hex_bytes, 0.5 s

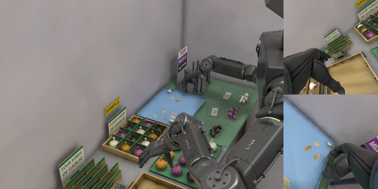R 228 983 1680, -2 100 1, -83 -3 56, 36, tips 12 15 105, 20 64 106, 6 63 105, -8 33 55, -18 33 50. L 30 835 934, 0 100 0, 98 0 -22, 81, tips 13 10 103, 18 -89 104, 3 -90 105, -11 -90 102, -24 -88 86. Base. Camera 1033, -1 52 86, 100 3 0

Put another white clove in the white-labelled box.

8A3BD48487DA8118458D18008008008008008008008008008008008008008008008057FC800800800800000800800800800800800800800800800800800800800800800800800
